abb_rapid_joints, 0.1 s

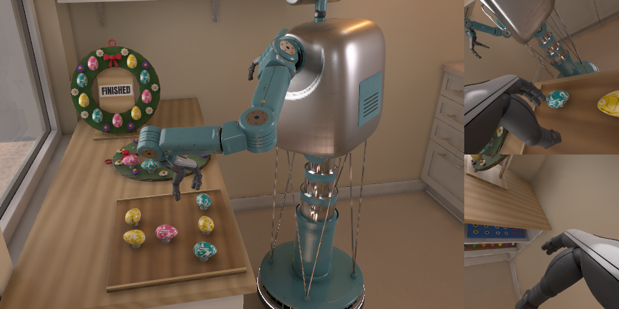R joints 29 17 -14 133 13 -115 24, 442 -203 202, 0 0 -100, 100 0 0, 96, tips 15 -12 123, 21 106 124, 4 106 125. L joints -45 53 53 86 101 -103 -118, 152 562 86, 1 0 -100, -6 100 0, 62, tips 15 -8 125, 24 -86 126, 7 -85 126. Torso joints 333. Base. Camera -621 1267 719, 58 -69 -44, -77 -64 -1
T_ROB_R: MoveAbsJ [29.4,16.5,-14.4,133.4,13.4,-115.0,24.0], vmax, fine, tool0;
T_ROB_R: g_MoveTo 96.0;
T_ROB_R: Set_thumb [15.0,-12.0,123.1];
T_ROB_R: Set_index [21.2,105.6,124.2];
T_ROB_R: Set_middle [4.0,106.3,125.3];
T_ROB_L: MoveAbsJ [-44.9,52.8,53.4,85.7,100.8,-102.7,-117.6], vmax, fine, tool0;
T_ROB_L: g_MoveTo 62.0;
T_ROB_L: Set_thumb [15.3,-8.3,124.5];
T_ROB_L: Set_index [23.6,-85.6,125.7];
T_ROB_L: Set_middle [6.8,-85.1,125.7];
Set_torso [333.2];
Set_base [0.0,0.0,0.0];

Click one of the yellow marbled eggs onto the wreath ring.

T_ROB_R: MoveAbsJ [29.5,16.5,-14.5,133.5,13.3,-115.2,24.1], vmax, fine, tool0;
T_ROB_L: MoveAbsJ [-53.2,51.3,58.1,82.3,97.7,-108.2,-135.2], vmax, fine, tool0;
T_ROB_L: g_MoveTo 62.8;
T_ROB_L: Set_thumb [15.4,-8.1,124.5];
T_ROB_L: Set_index [23.6,-85.8,125.7];
T_ROB_L: Set_middle [6.8,-85.3,125.7];
